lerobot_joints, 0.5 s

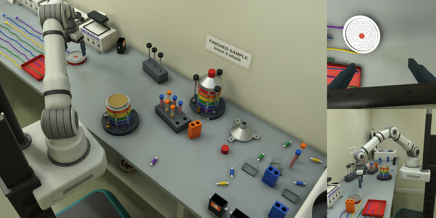R joints -60 53 70 0 57 36, 390 585 121, -1 0 -100, 41 -91 0, 110. Torso joints 531. Base. Camera -146 -852 1203, 43 54 -72, 79 -62 0
{"j1.pos": -60.5, "j2.pos": 52.7, "j3.pos": 70.2, "j4.pos": 0.3, "j5.pos": 57.4, "j6.pos": 36.3, "grip.pos": 100, "t1.pos": 530.8, "forward.pos": 0.0, "left.pos": 0.0, "turn_left.pos": 0.0}

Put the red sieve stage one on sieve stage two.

{"j1.pos": -62.5, "j2.pos": 65.1, "j3.pos": 51.3, "j4.pos": 0.4, "j5.pos": 63.2, "j6.pos": 36.5, "grip.pos": 100, "t1.pos": 530.9, "forward.pos": 0.1, "left.pos": 0.0, "turn_left.pos": 0.0}
